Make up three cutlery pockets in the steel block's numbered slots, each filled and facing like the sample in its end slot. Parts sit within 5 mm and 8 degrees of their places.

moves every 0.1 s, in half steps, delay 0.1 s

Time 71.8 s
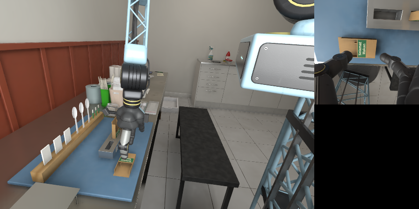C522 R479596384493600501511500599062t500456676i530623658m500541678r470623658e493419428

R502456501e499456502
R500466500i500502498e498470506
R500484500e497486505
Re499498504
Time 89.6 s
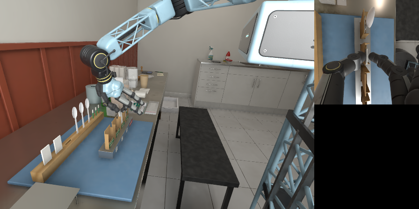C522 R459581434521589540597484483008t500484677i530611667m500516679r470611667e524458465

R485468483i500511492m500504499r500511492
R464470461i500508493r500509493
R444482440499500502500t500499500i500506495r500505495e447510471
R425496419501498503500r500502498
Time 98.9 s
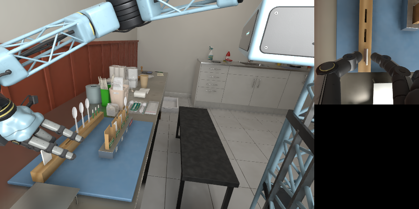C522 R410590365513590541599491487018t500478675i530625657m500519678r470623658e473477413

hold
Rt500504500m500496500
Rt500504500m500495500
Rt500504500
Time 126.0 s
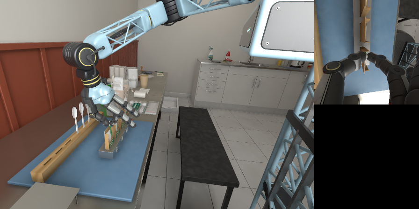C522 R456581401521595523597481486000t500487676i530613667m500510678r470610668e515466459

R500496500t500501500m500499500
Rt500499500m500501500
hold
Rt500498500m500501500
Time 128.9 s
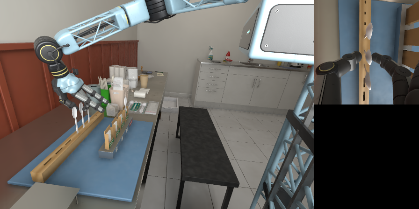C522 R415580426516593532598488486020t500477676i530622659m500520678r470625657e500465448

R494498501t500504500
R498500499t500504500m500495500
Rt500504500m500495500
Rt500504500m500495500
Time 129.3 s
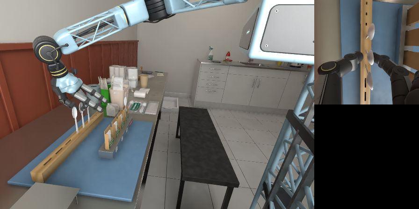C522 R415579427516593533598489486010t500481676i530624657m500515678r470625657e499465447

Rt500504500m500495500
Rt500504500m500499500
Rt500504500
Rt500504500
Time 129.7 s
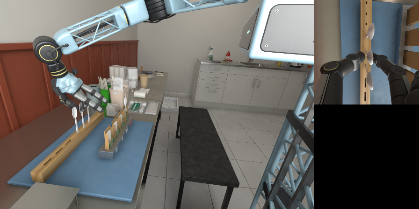C522 R415579427516593533598489486003t500486676i530625657m500512679r470625657e499465447

Rt500504500
R500496500t500501500m500497499
R500476500t500501499i500495504m500494498r500495504
R502452501i500493506r500493506
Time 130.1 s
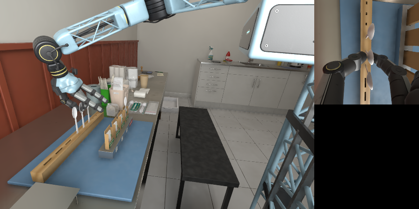C522 R415579427516593533598489486001t500488676i530624657m500513678r470625657e500464448

R506438502t500502499i500493506m500494498r500493506e515466517
R518436502t500503499i500494505r500492506
R544434506i500493505
R574430509i500494504r500495504
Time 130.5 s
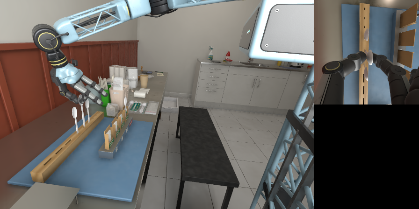C522 R417566427515593533598489486000t500488676i530616664m500511678r470616664e504456452

R597428514r500496503e582440554
R609432514498502499500e594442555
R615440516e599444551
R618448515e596450544
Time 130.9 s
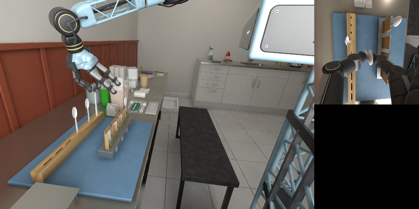C522 R440551430514593533598490486000t500488676i530612667m500511678r470611668e523443463

R615464516e590462538
R604484515e585470532
R574510509e552494519
R541526504
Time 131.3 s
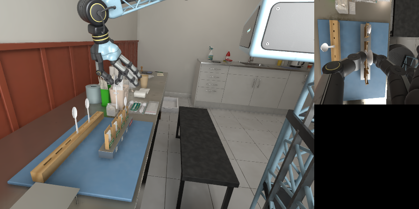C522 R459546433514593533598490486000t500488676i530612667m500511678r470611668e539437470

R514522500
R503510502499500497500
hold
hold
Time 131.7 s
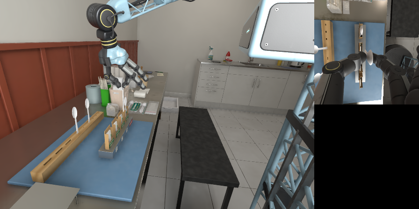C522 R462550434516593532598488486000t500488676i530612667m500511678r470611668e540439470

R501514498500494500500
R502528497500488500500
R502536497500490500500
R497534501
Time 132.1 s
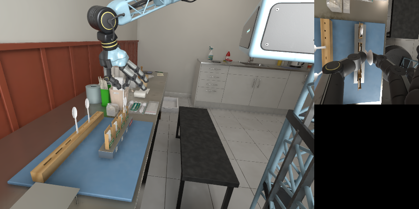C522 R463553434515593533599488491000t500488676i530612667m500511678r470611668e539441470

R492528502
R486520503e493520500
R484516501
R486518500
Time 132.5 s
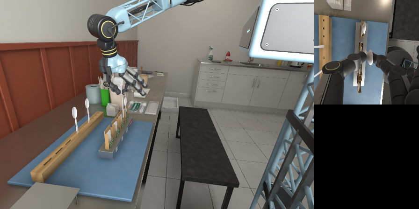C522 R461559434514593533599488491000t500488676i530612667m500511678r470611668e537445470

R490524500
R496532499
R500536500
R500540500
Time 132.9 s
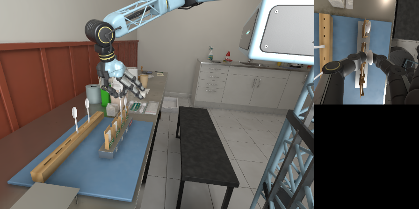C522 R459564434514593533599488491000t500488676i530612667m500511678r470611668e535448469

R498542499e499536502
R498544499e496536502
R503540499
R502534501499498502500
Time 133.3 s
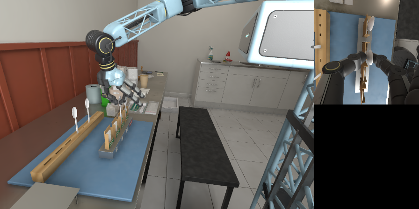C522 R459573434514593533599488491000t500488676i530612667m500511678r470611668e533455469

R504528498
R503514499
R503506499
hold
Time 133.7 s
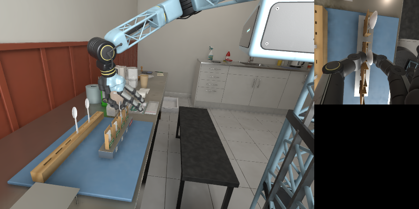C522 R459578434513594532599488492000t500488676i530612667m500511678r470611668e533457469

hold
hold
R500498500t500502499m500498499
R500496500t500499500m500499500
Rm500501500
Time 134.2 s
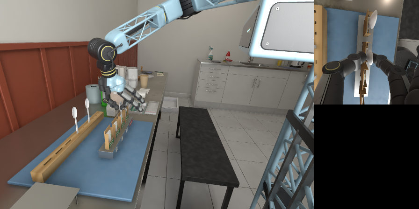C522 R459578434513594532599489492001t500487676i530612667m500511678r470611668e534457469

Rt500499500
Rt500499500m500501500
Rt500498500m500502500
Rt500495500i500501499m500505500r500501499
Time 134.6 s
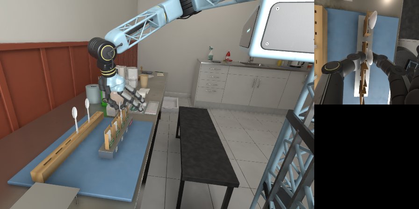C522 R459578434513594532599489492004t500486676i530612667m500513678r470611668e534457469

R501496498t500492500i500507495m500508500r500507495
R503476499t500492500i500510493r500510492
R506454499i500509493r500510492
R502442501i500506495r500507494e511466502
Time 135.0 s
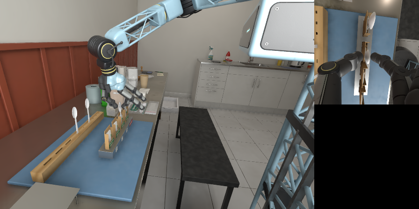C522 R460573434513594533599489492019t500478676i530620661m500520678r470619661e535453470

R494442501i500504497r500505496e509466501
R471450504500502500500e492476494
R443456509501504498500i500501499e470480487
R411466514501504498500e444496476
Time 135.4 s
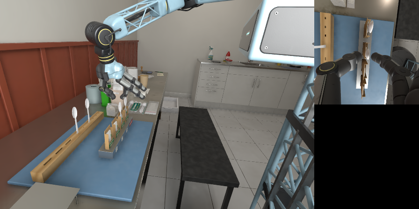C522 R455562435514594533599489491020t500477676i530624658m500521678r470624657e533448469

R388474518500504500500e428502467
R378488518500506500500i500501499e418516461
R377498520e418522456
R388518518502504501500e421534456
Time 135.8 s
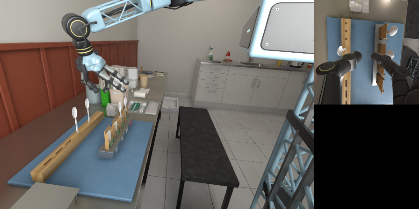C522 R431559438516594532598487487020t500477676i530624657m500521678r470624657e517450461

R408534514e432542458
R443548509503502502500
R475560505
R493556503
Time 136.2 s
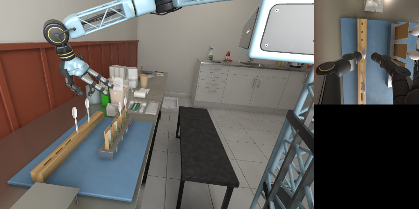C522 R417568440517593532598487485020t500477676i530624657m500521678r470624657e506459454

R500552500
R501550498
R500544500
R502528501
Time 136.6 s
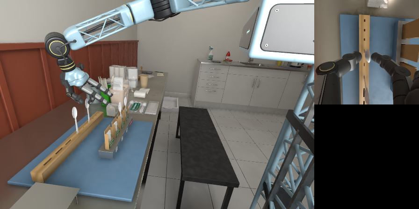C522 R417579440516593533598488485020t500477676i530624657m500521678r470624657e505464452

hold
hold
hold
R496500499t500502500m500497500
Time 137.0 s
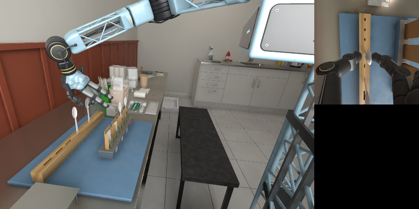C522 R417579440516593533598488486020t500477676i530624657m500521678r470624657e505465452

R493500500t500505500m500494500
Rt500505500
Rt500505500m500494500
Rt500505500m500494500
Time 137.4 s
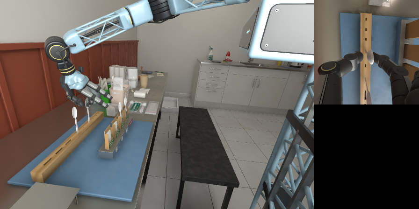C522 R416580440516593533598488486009t500482676i530624657m500514679r470624657e504465452

Rt500505500m500494500
Rt500505500m500494500
Rt500505500m500499499
Rt500505500
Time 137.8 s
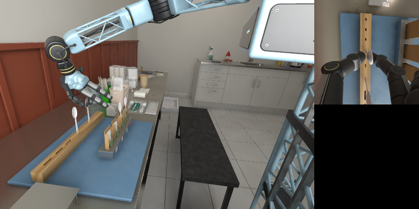C522 R416579440516593533598488486001t500487676i530624657m500511679r470624657e504465452

Rt500501499m500494498
Rt500501499i500495504m500491497r500495504
R500496500i500493506r500493506
R500478500t500502499i500493506r500492506
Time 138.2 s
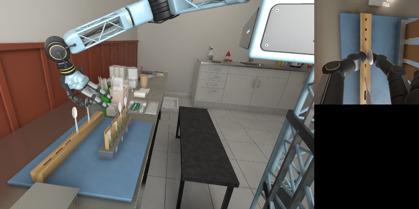C522 R416579440516593533598488486000t500487676i530621660m500510679r470621660e504465452

R499456502i500493505r500492506e507480507
R501442498i500493505r500493505
R508442496
R526440484
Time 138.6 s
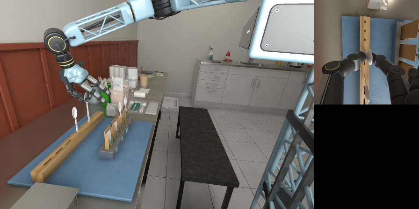C522 R417569440515593533598489486000t500487676i530613666m500510678r470612666e506459453

R549442471
R569440460i500498501m500495498r500499501e546452529
R581440453e552454531
R586444445e551454528
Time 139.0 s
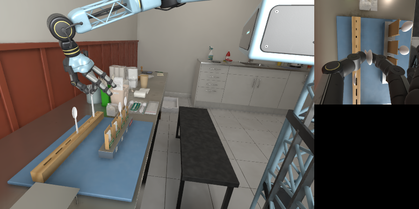C522 R429557432515593533598489486000t500487676i530610668m500510679r470611667e515449459

R590446443e549452524
R594454441e544460521
R593460442e541466518
R588476446e535480517
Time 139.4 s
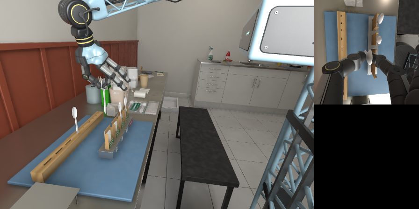C522 R448547421514593533598490486000t500487676i530610668m500510679r470611668e524440464

R576496453e525494513
R551514467e511502505
R527526482e502512504
R510520492
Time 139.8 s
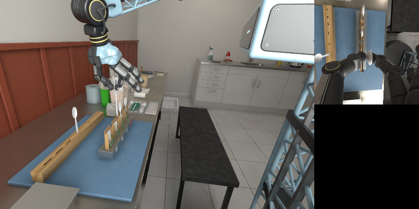C522 R460548414515593533598489486000t500487676i530610668m500510679r470611668e527440465

hold
R500502500498500499500
hold
R500500500
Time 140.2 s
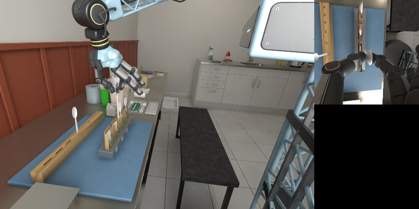C522 R460550414516593532598488486000t500487676i530610668m500510679r470611668e527441465

R500502500
R503514499500492500500
R504528498502486501500
R504534498
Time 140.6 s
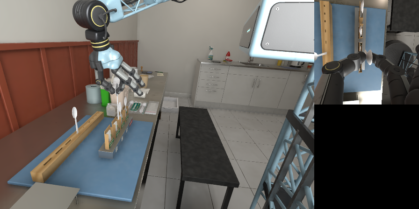C522 R460552414514593533599488491000t500487676i530610668m500510679r470611668e527442465

R500534500500496500500
R492528502
R487522501
R484516501
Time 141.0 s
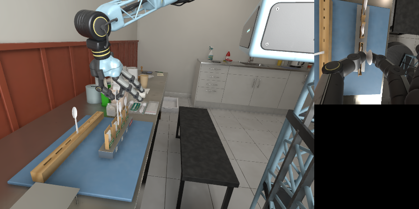C522 R459558414514593533599488492000t500487676i530610668m500510679r470611668e525445465

R486518503e492518497
R492524502e492526497
R496532499
R497536501
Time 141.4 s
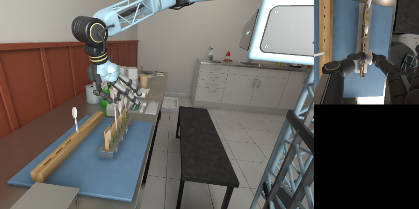C522 R457563414514593533599488492000t500487676i530610668m500510679r470611668e523450464

R498540499
R500542500
R501544498
R501540498e494532498
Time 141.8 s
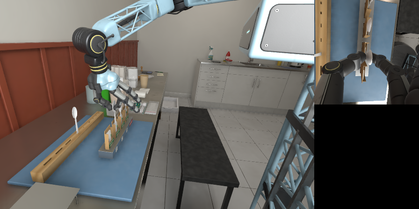C522 R457572414514593533599488492000t500487676i530610668m500510679r470611668e521455463

R501536498
R503526499
R503514499
hold
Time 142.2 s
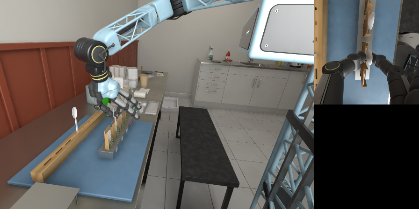C522 R457578414514593534599488492000t500487676i530610668m500510679r470611668e521459463

hold
R500500500
hold
Rm500496499
Rt500501500m500499500
R500498500t500499500m500501500
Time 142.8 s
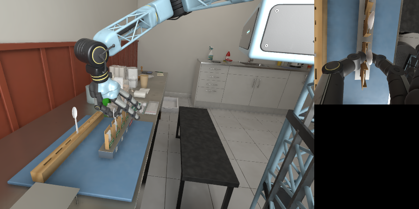C522 R457578414514593533599488492000t500487676i530610668m500510679r470611668e521459463

hold
Rt500499500
R501498498t500498500m500501500
Rt500496500m500503500
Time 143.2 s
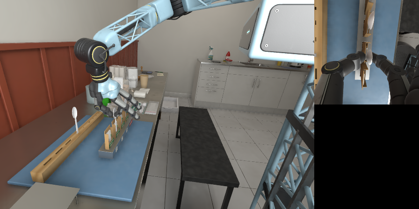C522 R457578414514593533599488492003t500485676i530610668m500511679r470611668e521459463

Rt500493500i500505497m500508500r500504497
R500496500t500492499i500509494m500509499r500509493
R503478499t500494500i500510492r500511492
R504456501t500497500i500509493r500509493
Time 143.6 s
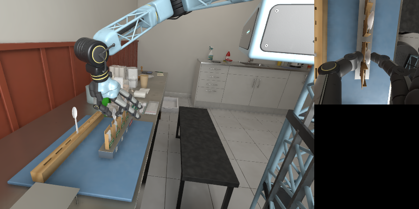C522 R458576414514593534599488492018t500478676i530617663m500519678r470618662e521458463

R503442499r500506495e511464505
R494440501i500504497e509464504
R470448501e492474494
R442458499500502500500i500501499e471482482
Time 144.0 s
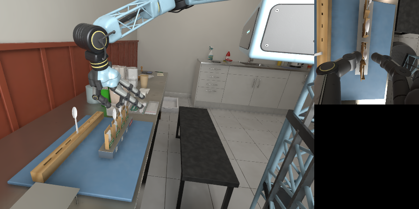C522 R456564414513593533599489492020t500477676i530624658m500521678r470624657e522450464

R409468498500504500500e448492469
R386474500500504500500e432500458
R376484500500506500500e425510451
R375498499502506501500e426524449
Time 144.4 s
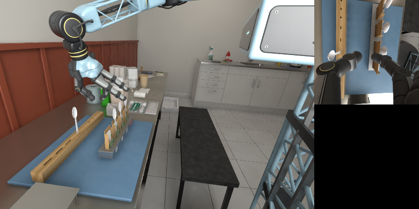C522 R434559413515593533599488489020t500477676i530624657m500521678r470624657e510450456

R387516498502504501500
R406532499501504503500
R442552499501502503500
R473558501
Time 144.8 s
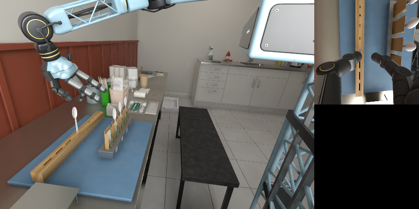C522 R415564413516593532598488486020t500477676i530624657m500521678r470624657e497457446

R493558503
R499554502
R501550498e498536496
R501544498
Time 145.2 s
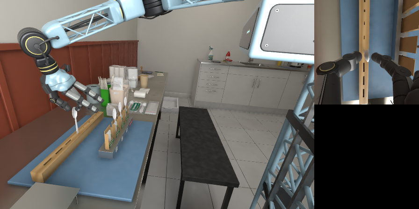C522 R414576413516593533598488486020t500477676i530624657m500521678r470624657e495464443

R501528498
hold
R500500500
hold
Rt500502500m500499500
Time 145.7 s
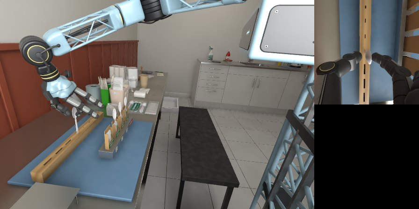C522 R414579413515593533598489486020t500477676i530624657m500521678r470624657e495467443

R497500501t500505500m500495500
R494498501500502500500t500505500
Rt500505500m500495500
R497500501t500505500m500495500
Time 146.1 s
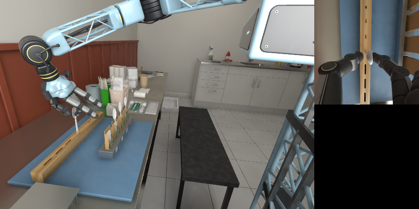C522 R413579413516593532598489485010t500482676i530624657m500516678r470624657e494467443

Rt500505500m500495500
Rt500505500m500495500
Rt500505500m500495500
Rt500505500m500500499
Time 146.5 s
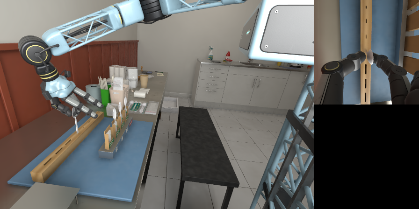C522 R413579413516593532598489485001t500488676i530624657m500512679r470624657e494467443

Rt500502499i500499501m500496498r500499501
Ri500494505m500495498r500495504
Rt500502499i500493506m500493498r500494505
R502496501i500492506r500493505
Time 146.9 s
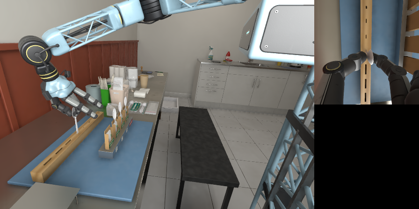C522 R413579413516593532598489485000t500488676i530620661m500512678r470620661e494467443

R500474500i500492506r500493506
R500452500r500493505
R507438497i500495503r500494504
R517436492i500497502r500499500
